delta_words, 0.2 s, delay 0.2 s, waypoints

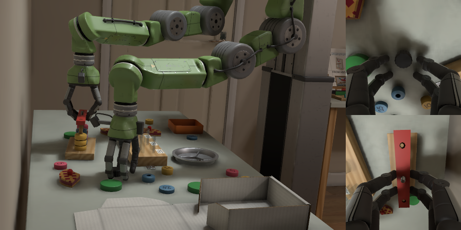R -248 309 1354, 0 100 0, -99 0 -13, 18, tips 18 -17 146, 18 17 146, -18 17 145, -18 -17 146. L -104 404 1153, 0 100 0, 22 0 98, 51, tips 19 32 147, 18 -35 146, -18 -29 146, -18 28 146. Base. Camera 418, 1 21 98, 100 -7 0

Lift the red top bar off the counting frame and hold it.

R left 1 up 2 tipaway 0 close 15t500516493i500476489m500477489r500523489 L up 2 tipaway 0 close 7t500498500i500504501m500497500r500503500 B500500500
